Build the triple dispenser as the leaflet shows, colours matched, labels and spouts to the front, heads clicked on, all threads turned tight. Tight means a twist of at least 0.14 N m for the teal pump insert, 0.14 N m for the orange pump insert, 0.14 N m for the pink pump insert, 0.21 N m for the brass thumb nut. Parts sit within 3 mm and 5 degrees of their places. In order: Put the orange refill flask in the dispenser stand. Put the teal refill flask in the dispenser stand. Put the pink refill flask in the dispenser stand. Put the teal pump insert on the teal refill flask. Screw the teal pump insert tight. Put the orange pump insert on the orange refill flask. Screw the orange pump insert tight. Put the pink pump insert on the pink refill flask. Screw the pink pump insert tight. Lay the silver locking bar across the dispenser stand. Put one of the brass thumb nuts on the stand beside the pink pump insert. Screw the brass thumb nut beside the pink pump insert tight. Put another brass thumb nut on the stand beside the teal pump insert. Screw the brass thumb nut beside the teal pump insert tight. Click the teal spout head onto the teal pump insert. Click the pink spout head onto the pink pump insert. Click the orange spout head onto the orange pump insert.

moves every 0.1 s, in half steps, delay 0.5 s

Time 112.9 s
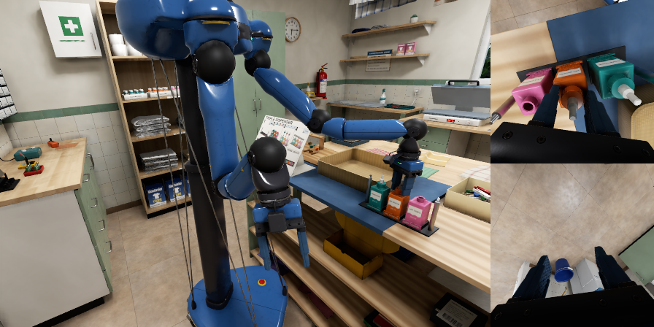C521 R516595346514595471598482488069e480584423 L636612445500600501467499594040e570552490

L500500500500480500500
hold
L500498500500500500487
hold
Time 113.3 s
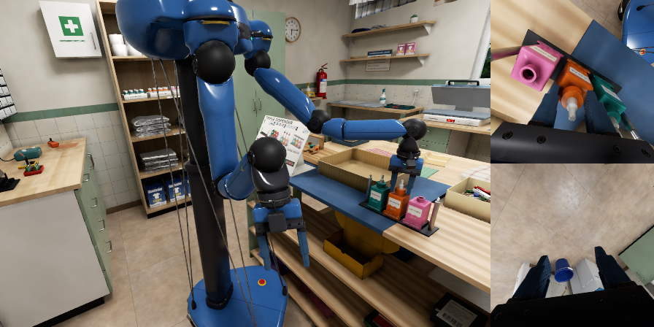C521 R516595346514595471598482488069e480584423 L636612445500600501411499546040e571552490

hold
hold
hold
hold
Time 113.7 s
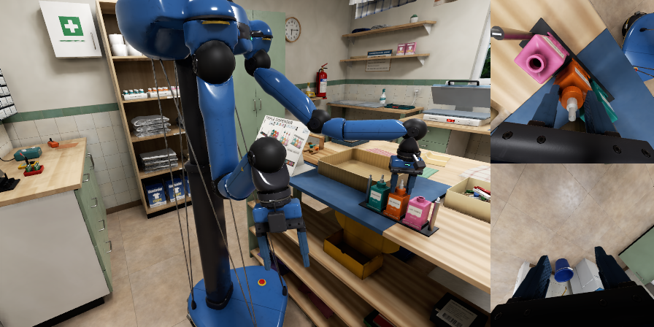C521 R516595346514595471598482488069e480584423 L636612445499600501407499537040e571551490

L500500500500500500496
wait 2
L500502500500544500500
L500504500500588500500
L500504500500602500500
L500504500498602501500
L500504500498602501500
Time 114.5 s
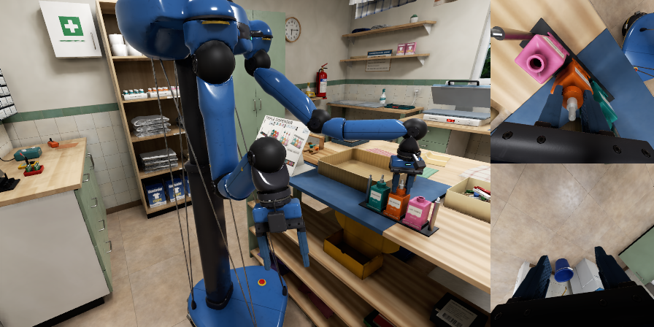C521 R516595346514595471598482488069e480584423 L636612445500600501407499537030e571551490

L500504500500604500500
L500504500500604500500
L500504500500604500500
L500504500501604502500
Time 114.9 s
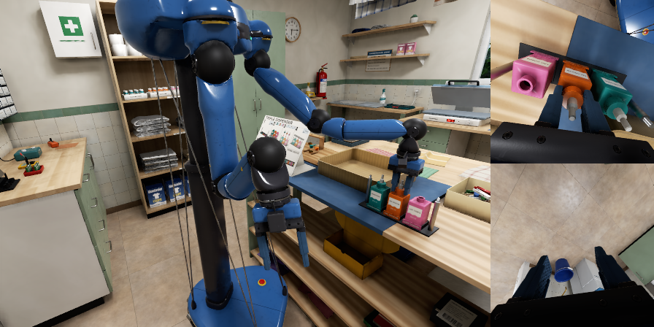C521 R516595346514595471598482488069e480584423 L636612445500600500454500589030e571552490

L500504500501604502500
L500504500498604501500
L500504500498604501500
L499504498500604500500
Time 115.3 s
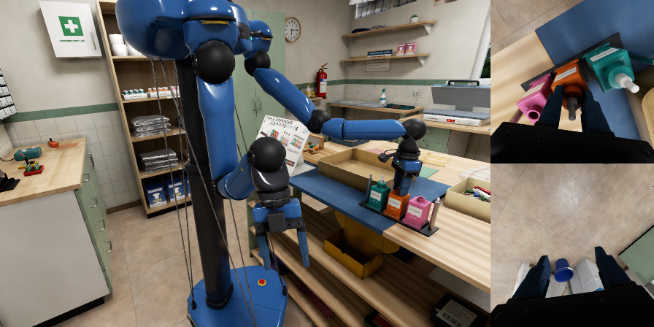C521 R516595346514595471598482488069e480584423 L636612445500600500531499595030e570552490

L499504498501602502500
L499504498501604502500
L498504501500604500500
L498504501500604500500
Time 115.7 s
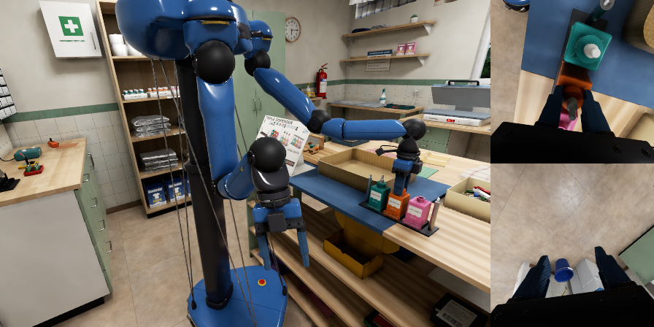C521 R516595346514595471598482488069e480584423 L636612445500600500589500545030e570552490

L498504501501604502500
L498504501501604502500
L498504501501604502500
L498504501501602502500
